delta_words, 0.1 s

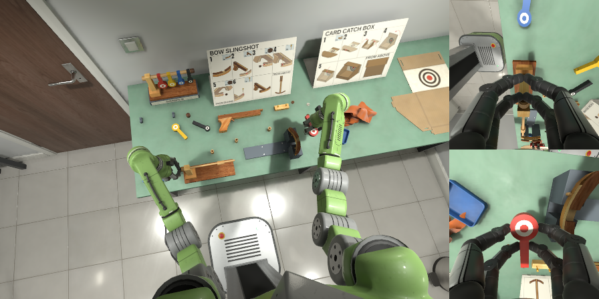R 421 1094 432, -2 100 1, -96 -1 -29, 40, tips 18 -27 146, 18 29 146, -18 13 146, -18 -13 146. L -213 1051 214, 27 96 5, -18 0 98, 0, tips 19 6 146, 18 -7 146, -18 -8 146, -18 4 146. Base. Camera 2052, 0 96 28, 100 0 0

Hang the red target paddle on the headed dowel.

R left 25 up 57 near 7 tipaway 2 cw 5 tipleft 2 close 15t500517494i500475492m500475487r500525487 L right 0 tipaway 0t500498499i500503498m500503499r500496499 B500500500
